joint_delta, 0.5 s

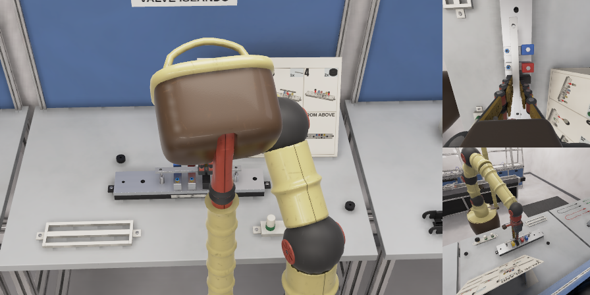R joints -18 6 30 87 0 56 -69, 567 171 101, 0 0 -100, 100 -5 0, 15. Torso joints 128. Base. Camera -616 262 1386, 69 -8 -72, -10 -99 1

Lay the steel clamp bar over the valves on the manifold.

R504507502497505495498493 B500500500
